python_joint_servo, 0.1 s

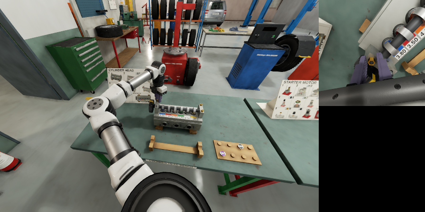R joints -53 94 85 85 86 96 -174, 803 99 987, -1 0 -100, -63 -77 1, 21. Torso joints 668. Base. Camera 251 12 1464, 71 10 -69, 14 -99 0
arm.servo_j([-0.917, 1.642, 1.490, 1.488, 1.501, 1.671, -3.032])
arm.gripper.move(0.021)
torso.move(0.668)
base.move(0.000, 0.000, 0.000)

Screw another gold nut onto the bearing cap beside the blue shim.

arm.servo_j([-0.921, 1.789, 1.643, 1.491, 1.347, 1.531, -3.026])
torso.move(0.667)
